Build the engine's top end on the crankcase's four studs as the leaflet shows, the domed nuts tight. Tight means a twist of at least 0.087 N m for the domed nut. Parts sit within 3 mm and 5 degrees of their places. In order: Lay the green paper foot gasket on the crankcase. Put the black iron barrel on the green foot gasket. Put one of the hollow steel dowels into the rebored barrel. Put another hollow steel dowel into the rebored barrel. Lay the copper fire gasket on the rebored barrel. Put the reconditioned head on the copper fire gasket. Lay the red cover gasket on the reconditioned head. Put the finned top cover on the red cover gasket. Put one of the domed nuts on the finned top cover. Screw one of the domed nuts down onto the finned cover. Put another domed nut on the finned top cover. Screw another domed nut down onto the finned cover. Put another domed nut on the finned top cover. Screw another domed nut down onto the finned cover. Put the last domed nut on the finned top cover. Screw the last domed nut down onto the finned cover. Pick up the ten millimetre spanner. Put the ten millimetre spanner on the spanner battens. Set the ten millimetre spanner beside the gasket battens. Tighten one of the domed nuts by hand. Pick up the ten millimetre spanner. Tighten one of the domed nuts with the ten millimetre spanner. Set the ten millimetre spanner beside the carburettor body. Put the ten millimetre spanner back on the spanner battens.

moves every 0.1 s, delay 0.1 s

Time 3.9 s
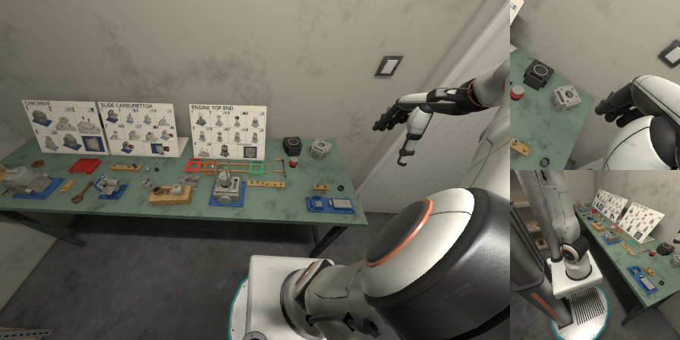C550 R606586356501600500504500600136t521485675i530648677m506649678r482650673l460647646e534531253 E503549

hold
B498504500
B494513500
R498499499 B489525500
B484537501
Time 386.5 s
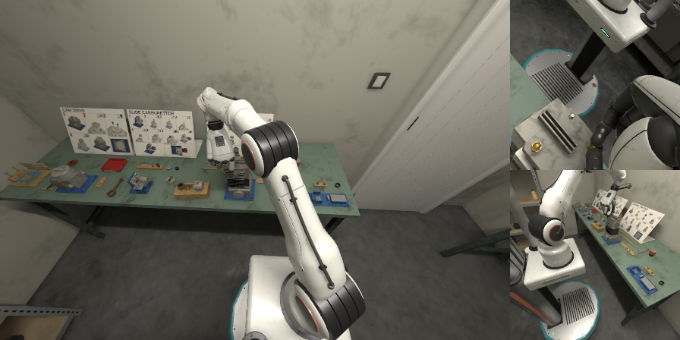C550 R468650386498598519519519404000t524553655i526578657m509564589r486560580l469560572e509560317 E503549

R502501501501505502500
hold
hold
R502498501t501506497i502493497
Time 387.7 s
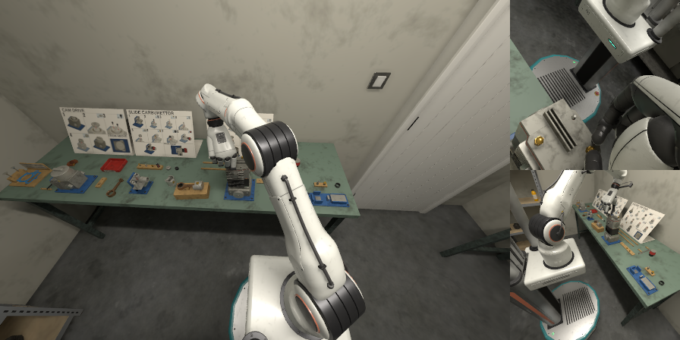C550 R469647386493599512542514410003t524549655i526583656m509564591r486559581l469559573e507563318 E503549

R500501499492458491500m500499506r500499505l501497507
R500501499493450489500m500500503r500500503l501499506
R500500498495446486500m500500503r499500503l501499506
R500498497497447483500m500500503r500500503
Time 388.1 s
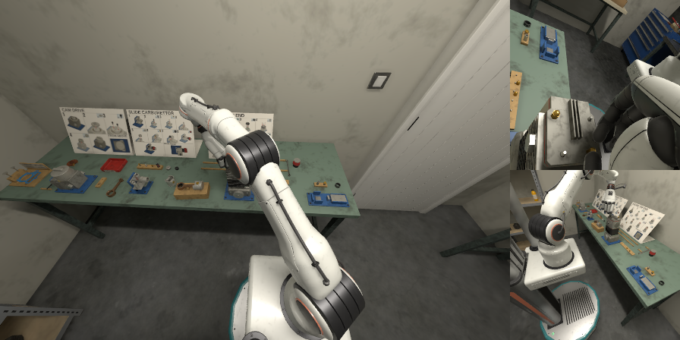C550 R469648385503600498588497453005t524547655i525586657m509562600r486557589l470556582e498568317 E503549

R500496497500450483500m500500503r500500503
R500497498502452485500m499501503r500500503
R501497498504455490500
R501498498503459496500
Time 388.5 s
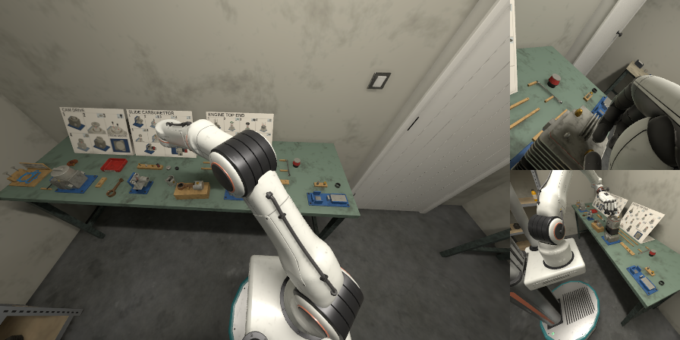C550 R471647386525597506593474526005t524547655i525586657m509561604r486557593l470556585e496556302 E503549

R502498497501460500500m500500501
R503498498501461501500
R502498498501460501500
R502499498501461501500
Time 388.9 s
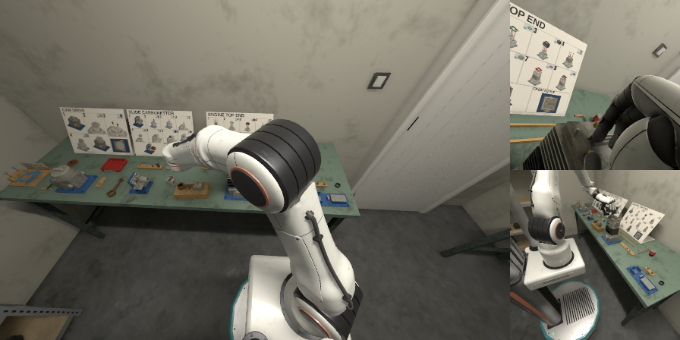C550 R471647387520595523561470574005t524547655i525586657m509561605r486557594l470556585e509541287 E503549

R502501498500462501500
R502504499500463502500
R502506498500469502500
R502504496500483502500
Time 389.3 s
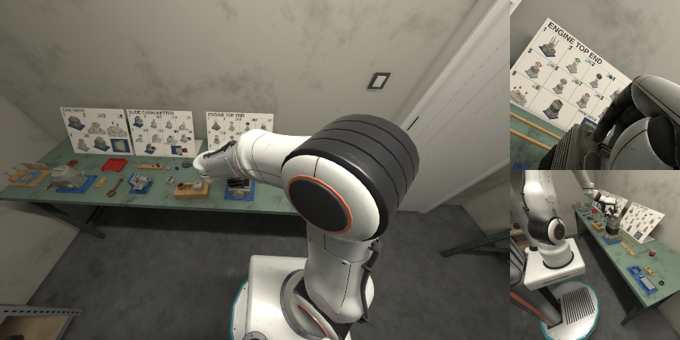C550 R470648388505595530511470595005t524547655i525586657m509561605r486557594l470556585e525534277 E503549

hold
hold
hold
R501500500500500500500
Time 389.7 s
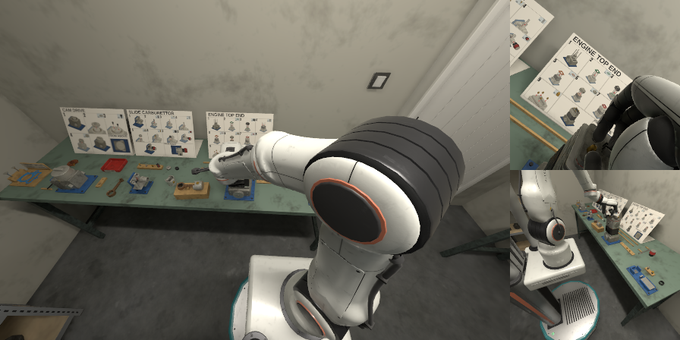C550 R470649387499595530497470595005t524548654i525586657m509561605r486557594l470556585e528533275 E503549

hold
hold
hold
hold
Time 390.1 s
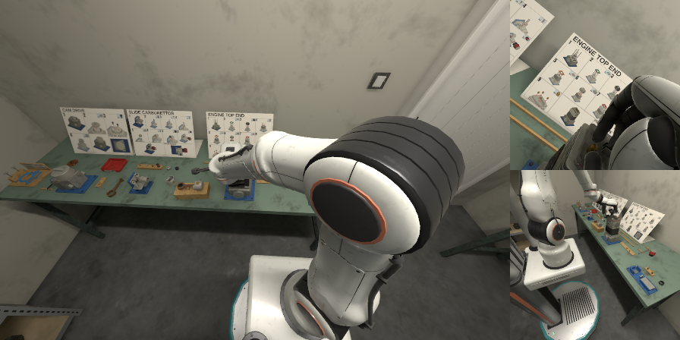C550 R470649387499595530497470595005t524548654i525586657m509561605r486557594l470556585e528533275 E503549

hold
hold
hold
hold
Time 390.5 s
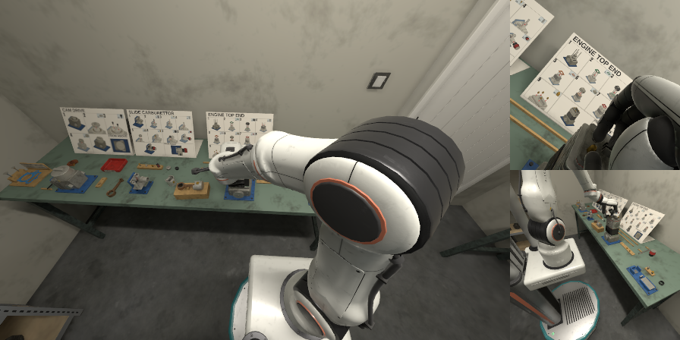C550 R470649387499595530497470595005t524548654i525586657m509561605r486557594l470556585e528533275 E503549

hold
hold
hold
hold
hold
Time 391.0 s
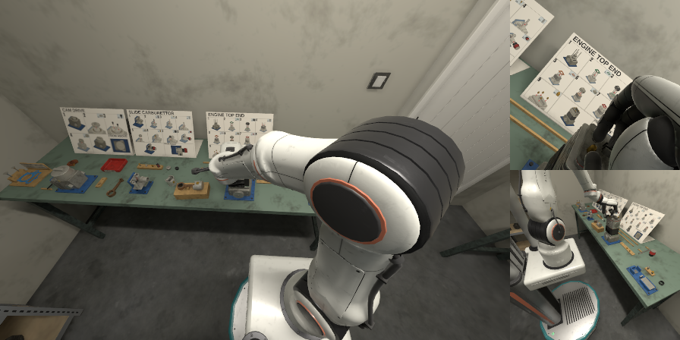C550 R470649387499595530497470595005t524548654i525586657m509561605r486557594l470556585e528533275 E503549

hold
R501501500t500505500i500494499
R501502500
R501502500i500494499
Rt501503501i501494500
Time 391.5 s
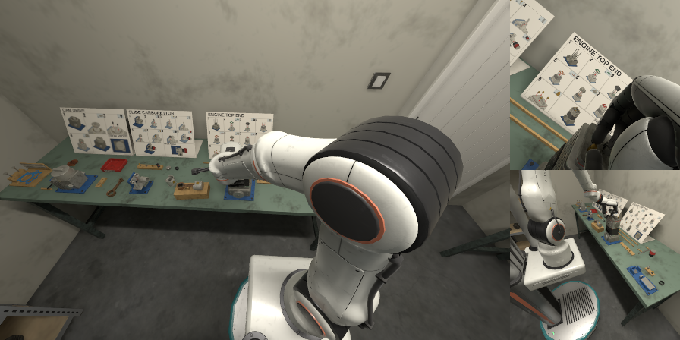C550 R470649387499595530497470595000t524552654i526581657m509561605r486557594l470556585e528533275 E503549

R501501500500501500500t500502501
R501501500500503500500t500503501i500495500
R500501500501515500500t500499499i500498499
R499502500501528500500t501504497i501495497m500500498r500500498l500500499
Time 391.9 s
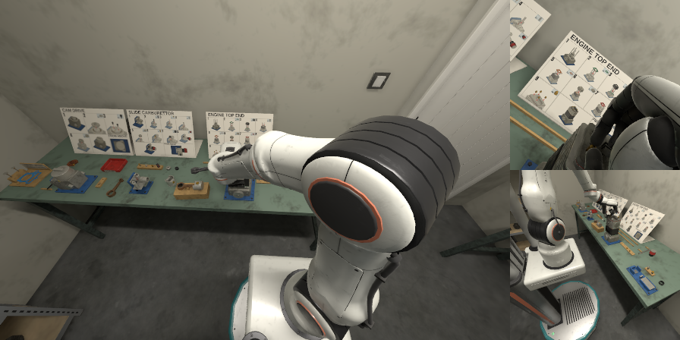C550 R470649387500595530501470595000t524552656i526577657m509562606r486557594l470556585e528533275 E503549

R497502500500536499500t502509496i502492496m500499495r500500496l501500496
R497501499500539499500t502513495i502489495r500500496
R497501500500541499500m500500495r500500496l501501496
R498501501499541499500i501490494m500500495r500500496l501501496
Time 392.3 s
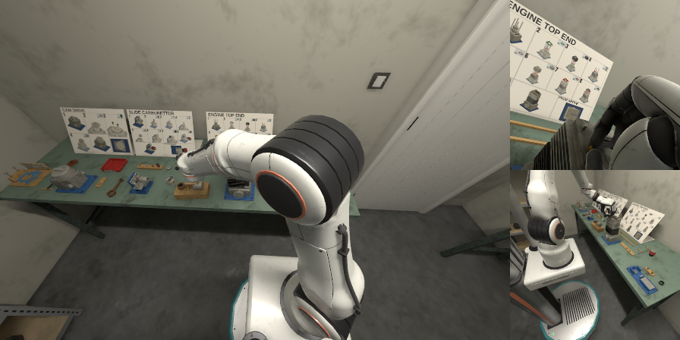C550 R471649387515595527550470581000t522552655i527576657m509561601r486557590l470556581e515538283 E503549

R498502501499541499500r500500496
R498502501499539500500t505512495m500500496r500501496l500501497
R499501502499539501500m500500496r500501496l500501497
R499502502499539503500
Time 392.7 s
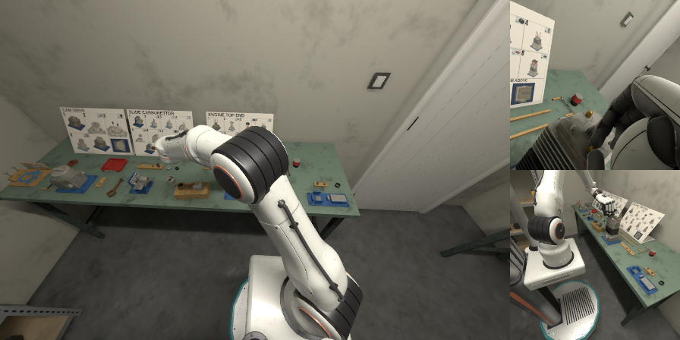C550 R471649386526596512588471539000t521552655i526576657m509562596r486558585l470557577e499551297 E503549

R500503502499542511500m500500496r499501496l500501497
R502504502500546517500
R502504502502549517500m500501497r499501497l500501497
R501504501504549513500
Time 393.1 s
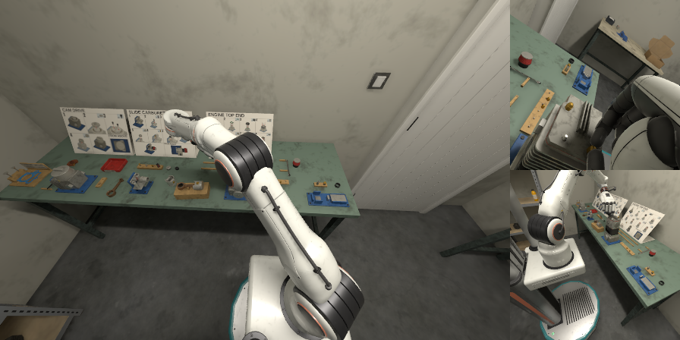C550 R470649385512599499596488476000t521552655i526577656m509562591r486559581l469558574e494565312 E503549

R501503501505548510500m500502498r500502498l500501499
R501502501506546509500
R501502501508539508500
R501501501510533507500
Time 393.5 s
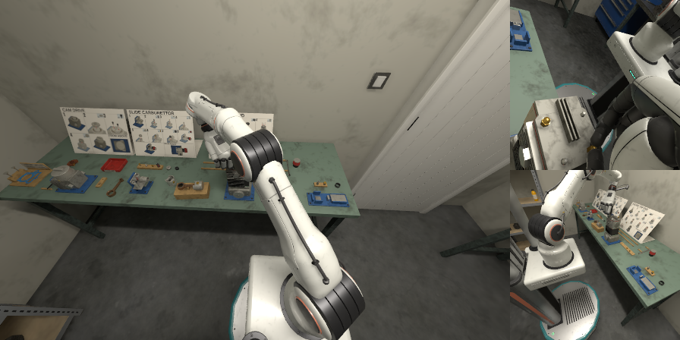C550 R469650385498600505558506419000t522553655i526577656m509564589r486560579l469560572e501569320 E503549

R501501501510532506500
R501501501508534505500
R501500502506530503500
R501500502503517502500
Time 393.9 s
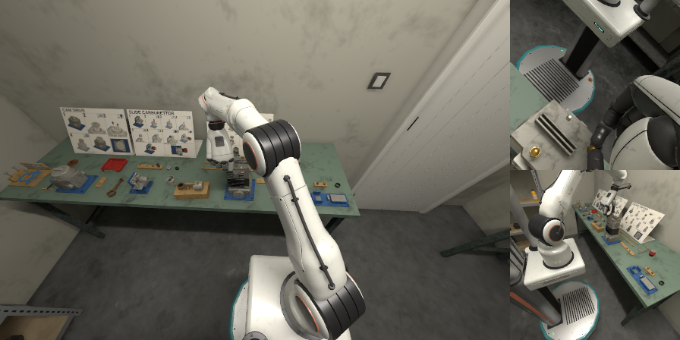C550 R468650386499598520513520403000t522553655i526577656m509564589r486560579l469560572e509560317 E503549

R502500502501505502500
hold
hold
R502498502t502507497i501493497
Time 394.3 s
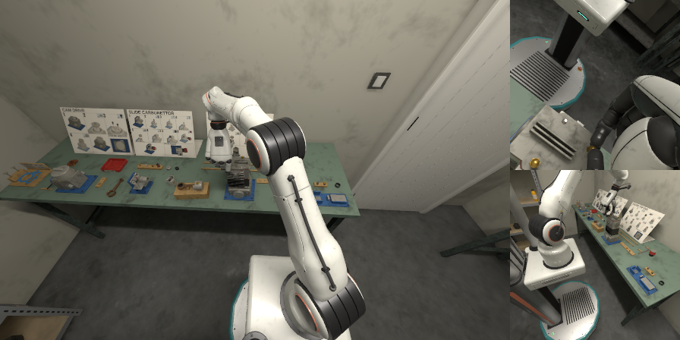C550 R468649386500598521503521402000t522553655i526577656m509564589r486560579l469560572e511558316 E503549

R502495502t500501500i500499500
R502493501501499500500t500499500i500501500
R502493500500495500500t500497500i500501499
R502494500497481500500t500496500i500501498
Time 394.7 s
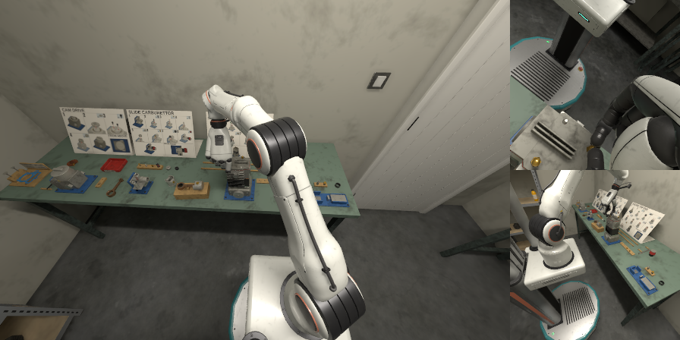C550 R468648386499598522505522402000t522553655i526579658m509564589r486560579l469560572e511558316 E503549

R502497500494468499500t500495500i499504499m500499502r500499501l500499501
R500499500491465497500t501496500i499506500m500501504r500497504l500500503
R500500499490467494500t501498500m500499508r500498509l501497507
R500501499491467493500t502500500m500500508r500500507l501498504
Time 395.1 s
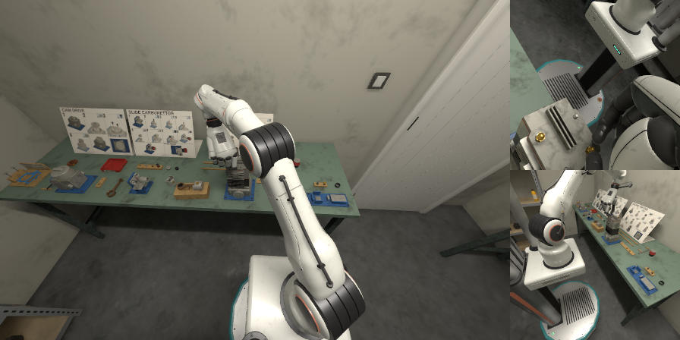C550 R469647386494599510547512413005t523548655i525584656m509564592r486558582l468559574e507563318 E503549

R500501499492462492500m500499506r500499505l501497507
R500501499494456491500r500500503l501499506
R500500498495452489500m500500503r500500503l501499506
R500498497496451486500m500500503r500500503
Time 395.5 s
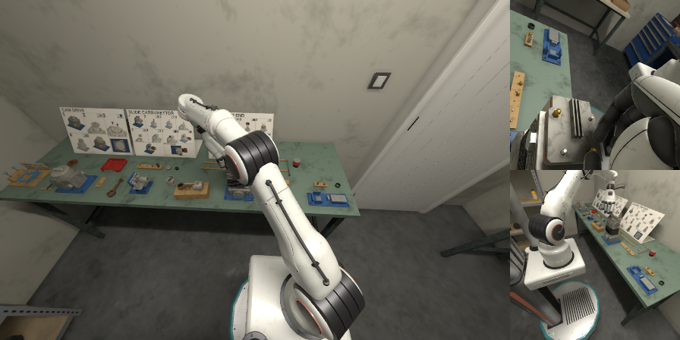C550 R469648385503600498589496455005t524548655i525585657m509563599r486558589l469556583e499568318 E503549

R500497497498453482500m499500503r500500503
R499498498501454480500m499500503
R500501498503459487500m500500503r500500502
R501505498502464495500
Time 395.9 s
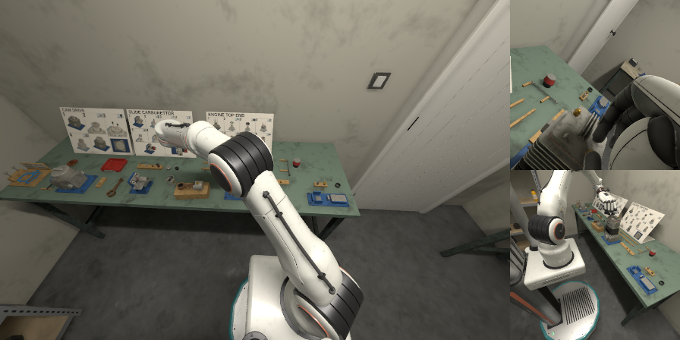C550 R470647386527596506593472522005t524548655i525586657m509562603r486558593l470556585e494560305 E503549

R502504497501477499500m500500502
hold
R500500499501498501500
Rm500500501
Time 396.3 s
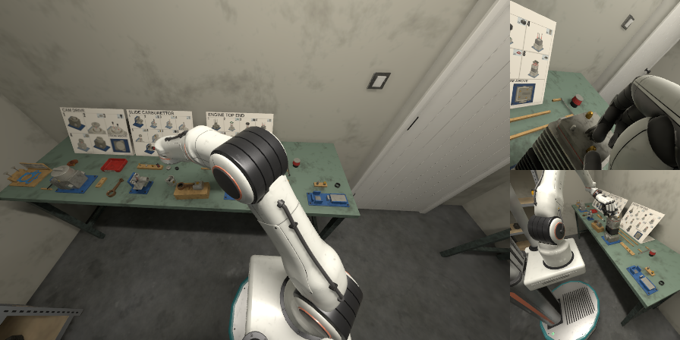C550 R470649386527595514583470546004t524548655i525585657m509562605r486557594l470556585e498551297 E503549

hold
hold
hold
hold
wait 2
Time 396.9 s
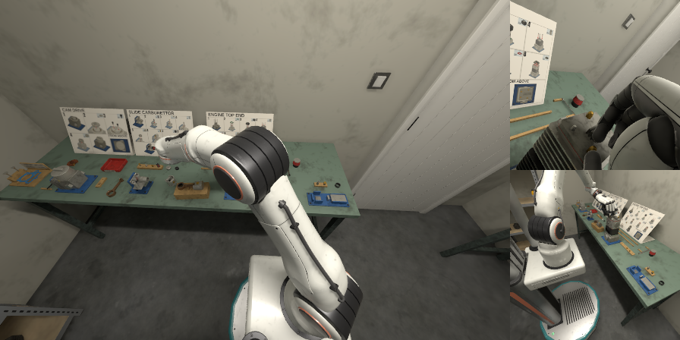C550 R471649386526595515583470546004t524548655i525585657m509562605r486557594l469556585e499551296 E503549

hold
hold
hold
hold
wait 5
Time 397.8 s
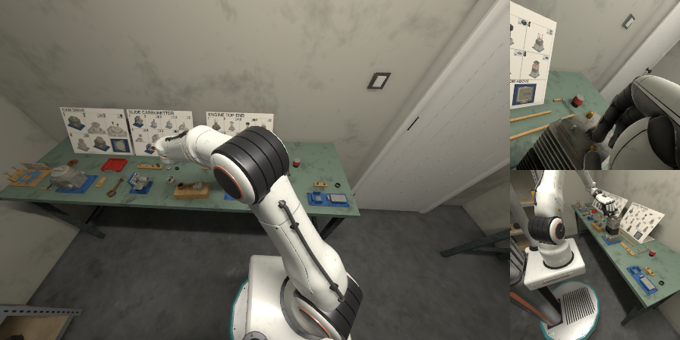C550 R470649386526595515583470546004t524548655i525585657m509562605r486557594l470556585e499551296 E503549

R501501500t500503500i500496500
R501502500t500505500i500495500
Ri501495500
R501502499500501500500t500504500i501495500
Rt500498500i500494499
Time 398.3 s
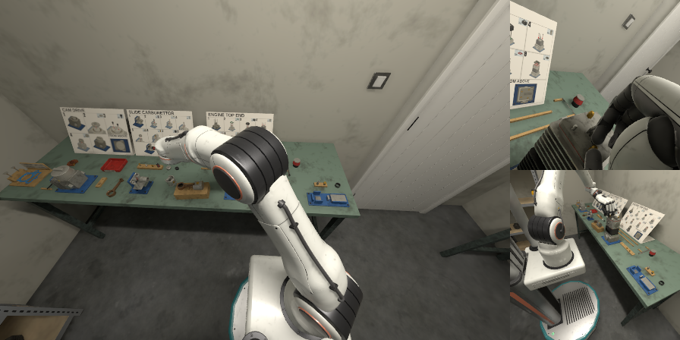C550 R470649386526595515583470546000t524552655i526581657m509562605r486557594l469556585e498551297 E503549

R502501500500502500500
R501501500500512500500t500499500i500499499
R500501500500524500500t501506498i501496497m499499497r500500498l501500498
R499502501498531505500t500502500i500498500m499499500r499500500l501500500
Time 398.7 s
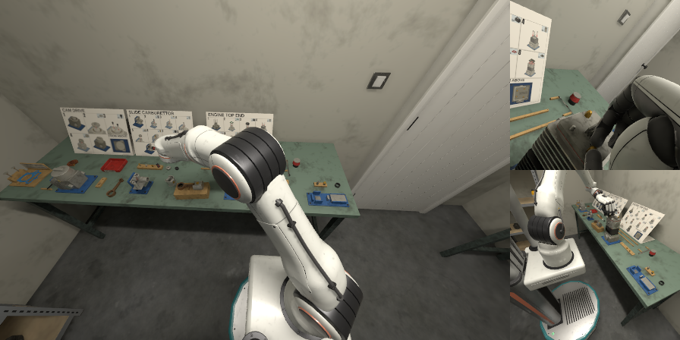C550 R470649386527596513587470539000t524550654i526577657m509563606r486557594l469556585e496553299 E503549

R501502501498535511500t500502499i500498499
R502501501499536514500t501505498i501493497m500500498r500500498l500500498
R502502500501537513500t502510495i502490494m500500495r500500496l501500496
R501501499502538512500t502512495i502489494
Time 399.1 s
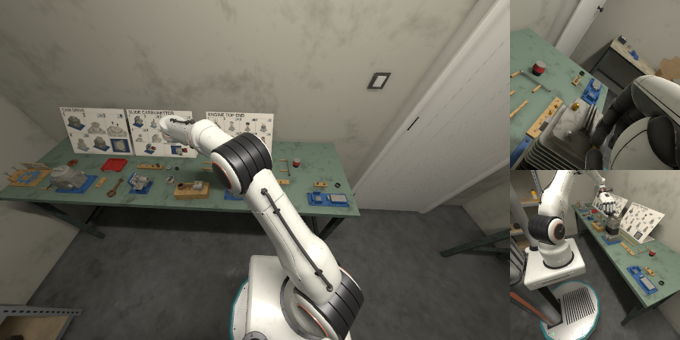C550 R470650385517599500598483493000t524552654i526578656m509561605r485557593l470556584e494564310 E503549

R501501499503538510500m500500495r500500496l501501496
R500501499503536508500m500500496r500500496l501501496
R500501499503531506500m500500496r500501496
R499501499502519504500m500500496r500501496l500501497
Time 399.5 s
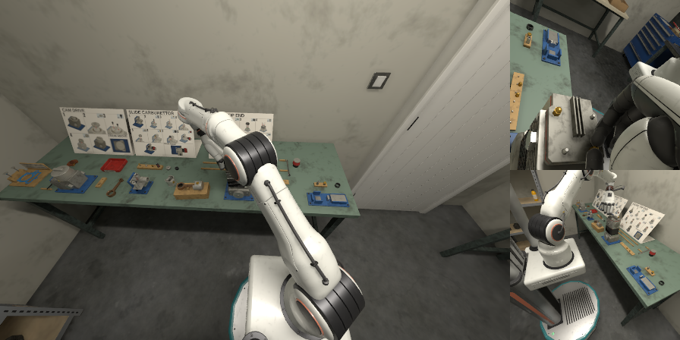C550 R469650385502600500581498441000t523552655i526577656m509562598r486557588l470556579e498570319 E503549

Rm500500496r500501496l500501497
Rm500500496r500501496l500501497
Rm500500496r500501496l500501497
Rt502508496i502491496r500501498
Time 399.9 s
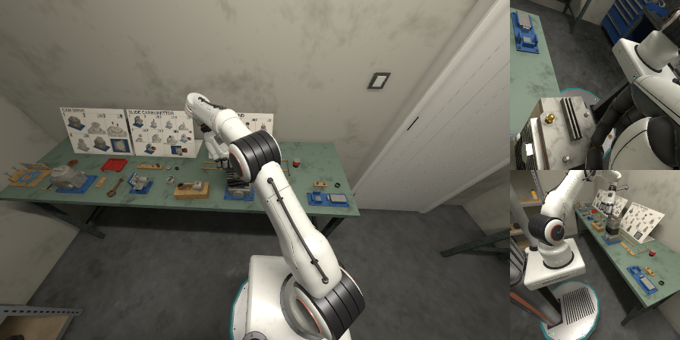C550 R469650386499600501570502428000t524553655i526578656m509562593r486558583l470558575e500570321 E503549

Rt501503499i501497499m500500501r500500501l500500501
Rt500499500i500501500m500500503
Rr500499502
Rt499497500i499502500
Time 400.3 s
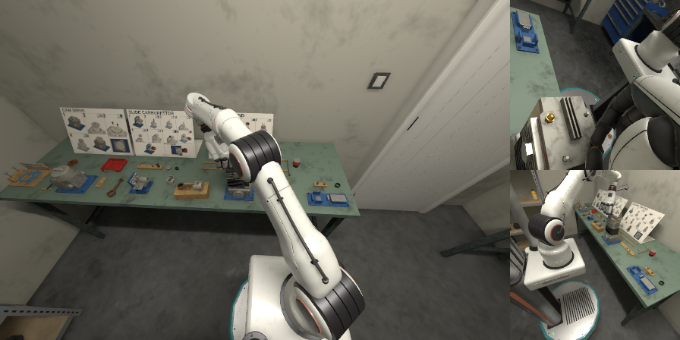C550 R469650386499600501570502428000t524553654i527578656m509562593r486558582l469558574e500570321 E503549

Rt500497500i500502500
R501499499t500494500i499506500m500500502r500500502l501499502
Ri499507500m500500506r499500506l501498505
Rt501497500m500500508r500499504l500499503
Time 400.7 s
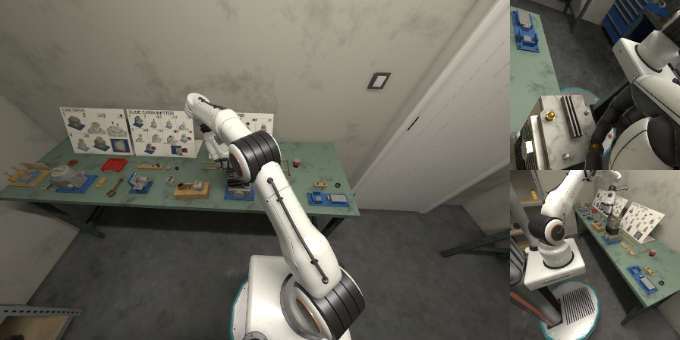C550 R469650385499600501570502428002t523549654i526582656m509562594r487557583l469558575e500570320 E503549

Rm500500508r500500507l500499506
R501498499r500500505l501499505
R501493499m500500503l501499505
R501488499r499500502
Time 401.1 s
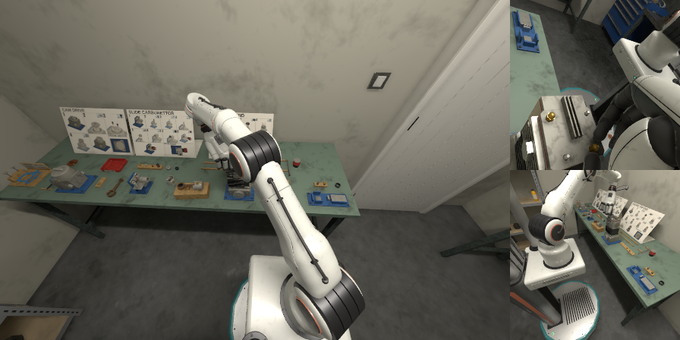C550 R469650386499600501570502428008t524546654i525588656m509561603r486557591l469556582e500570320 E503549

R501490498m500500501
Rr500500501
R501499499
R501499499
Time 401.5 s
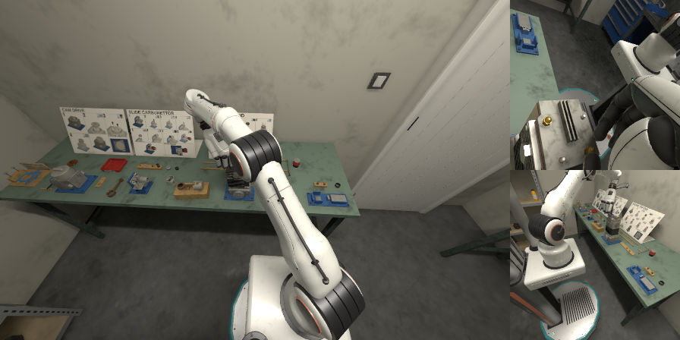C550 R469647385498600501570502428008t524546654i525588656m509561605r486557593l470555584e501569320 E503549

R502497498
R504489497
R510481495500501500500
R526481487500502500500
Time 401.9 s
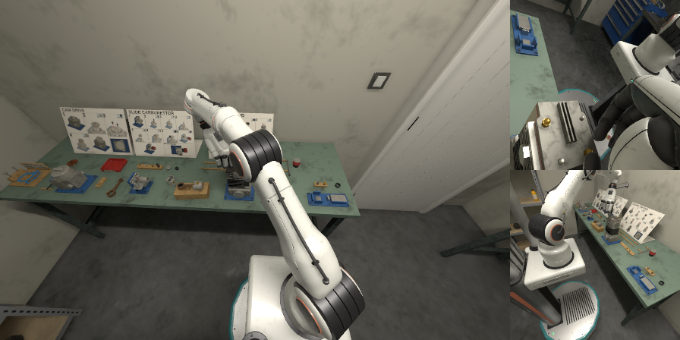C550 R469645385499600501570502428008t524546654i525588656m509561605r486557594l470555584e501568319 E503549

R542487478499503499500
R550491475498504499500
R552492478498505498500
R554493487498505498500
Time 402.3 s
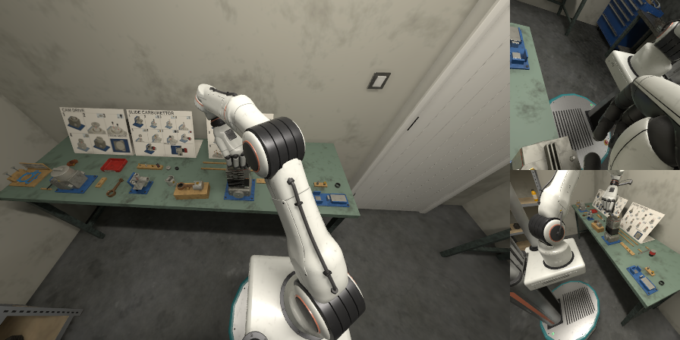C550 R484639378499600501567502426008t524546654i525588656m509561605r486557594l470555584e511554312 E503549

R554495498497505498500
R550502516497506497500
R542510530497506497500
R534522537497505498500
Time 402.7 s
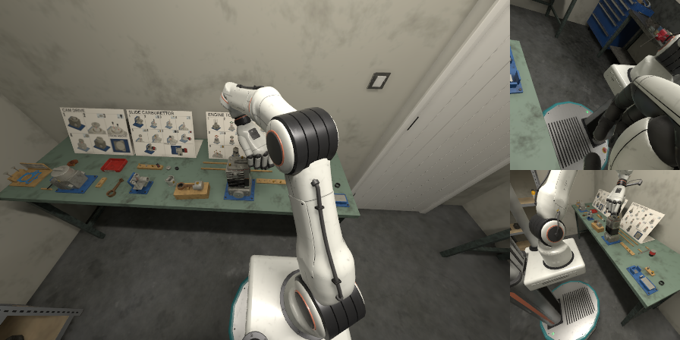C550 R506638378500600499561499421008t524546654i525588656m509561605r486557594l470555584e520549310 E503549

R528532536498503498500
R524541533499502498500
R520545530501502499500
R516548524
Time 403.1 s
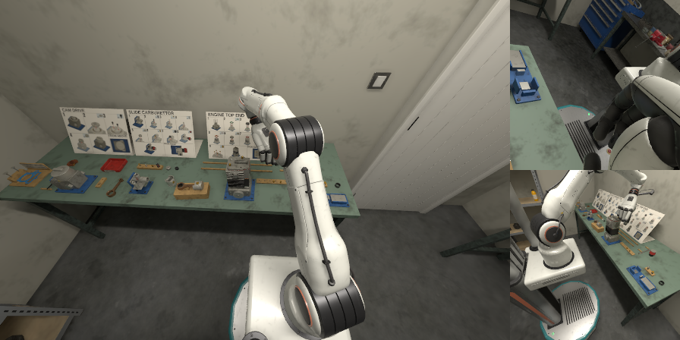C550 R519650393503600494556494417008t524546654i525588656m509561605r486557594l470555584e522563325 E503549

R511551517501501500500
R506554509
R503556504
R501554500
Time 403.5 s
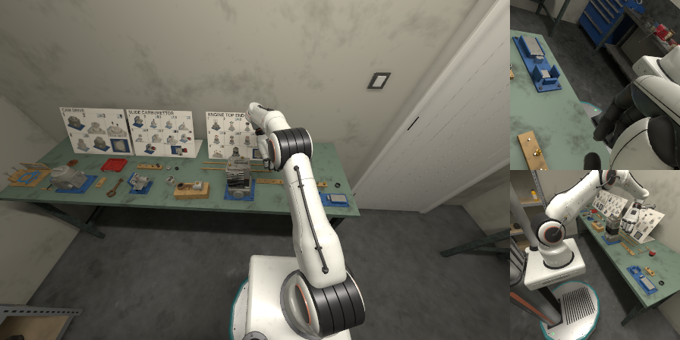C550 R524673401503600493554492416008t524546654i525588656m509561605r486557594l470555584e523578335 E503549

R500552499
R500541499
R500528500
R500514500
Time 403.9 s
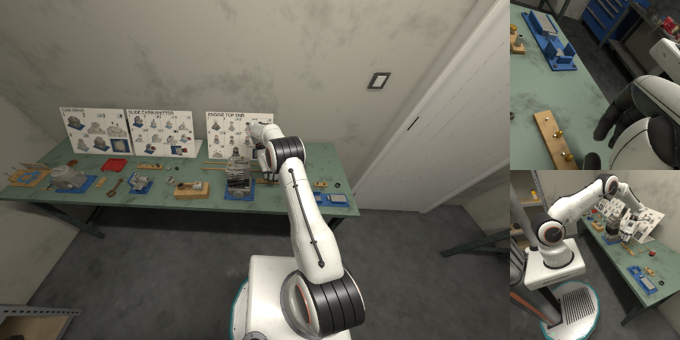C550 R524694401504600494554493416008t524546654i525588656m509561605r486557594l470555584e522588340 E503549

hold
hold
R501499499501500500500
hold
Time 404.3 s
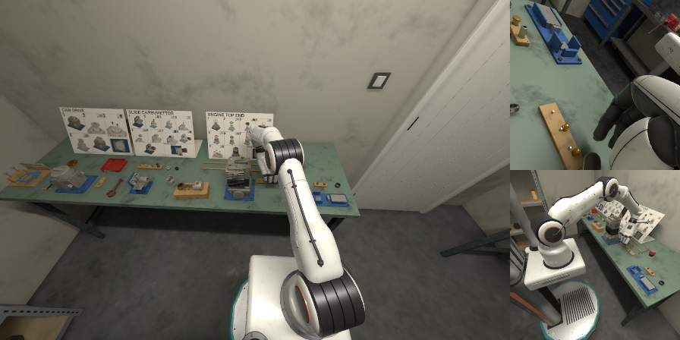C550 R524698402503600495554494416008t524546654i525588656m509561605r486557594l470555584e522590340 E503549

hold
R505505502
R509511504
R508514503
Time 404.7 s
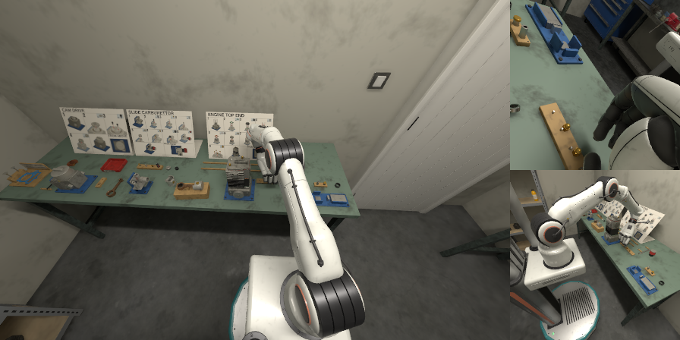C550 R524699402503600495554494416008t524546654i525588656m509561605r486557594l470555584e522591341 E503549

R504512501
R501510499
R501509499
hold
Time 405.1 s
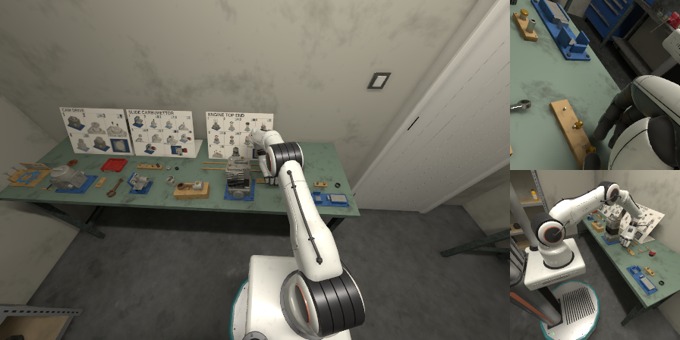C550 R526705403503600495554494416008t524546654i525588656m509561605r486557594l470555584e523595342 E503549

hold
R501500499
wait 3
Rt500504501i500496501
hold
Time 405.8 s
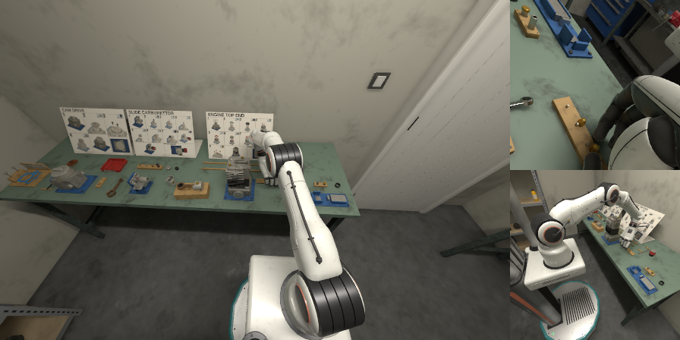C550 R526706403503600495554494416007t524546654i525588656m509561605r486557594l470555584e523596342 E503549

R500499498i500495500
Rt500503500i501494500
Ri501494500
Rt500503500i501495500
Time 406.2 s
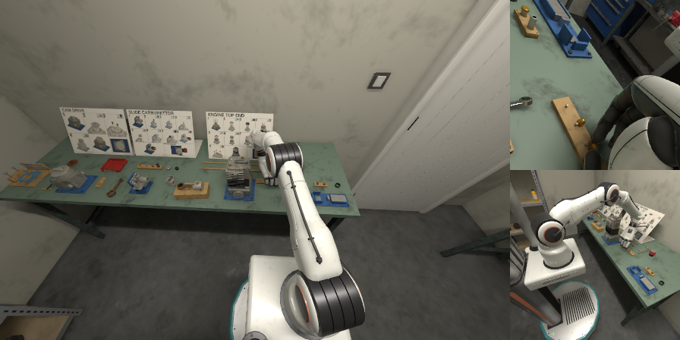C550 R526706403503600495554494416001t525550655i525583657m509561605r486557594l470555584e522596342 E503549

Rt500503500i500498500
Rt500500499i500498499r500500499
Rt500502498i500496498m500500496r500500496l501501497
R501500499m500500495l501501496
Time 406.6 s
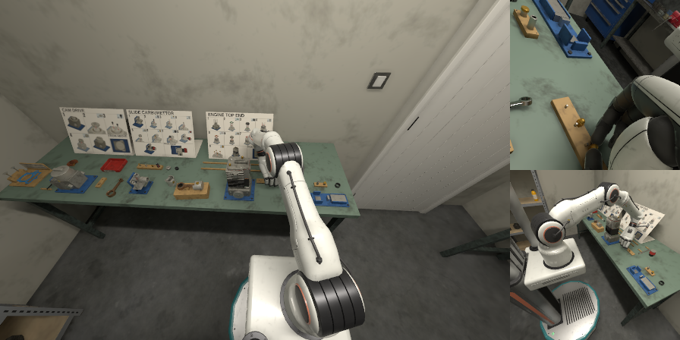C550 R526706403503600495554494416000t524552655i526580657m509561605r486557594l470555584e522596342 E503549

Rt501504498i501496498r500500496
Rm500500495r500500496l501501496
Rm500500496r500500496
Rt500503499m500500496r500501496l500501497
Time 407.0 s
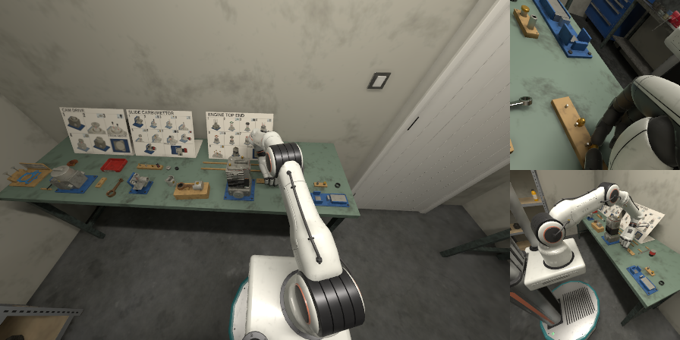C550 R526706403503600495554494416000t525552654i526578656m509561599r486557589l470556580e522596342 E503549

Rm500500496r500501496l500501497
hold
Rm500501497r499501497l500501497
R501497499
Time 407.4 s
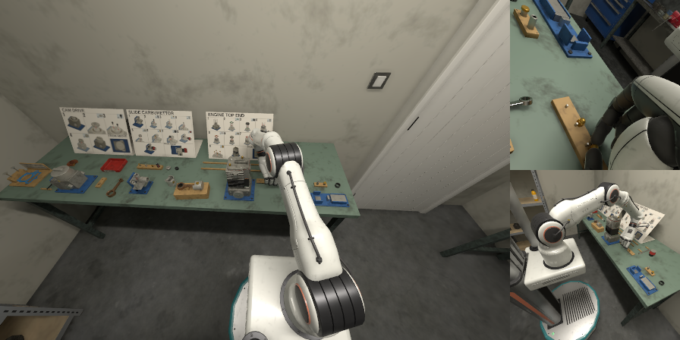C550 R526706403503600495554494416000t525552654i526578656m509562594r486558584l470558576e522596342 E503549

R501492499
R501485499m500501499r500502499
R501479499
R501470499
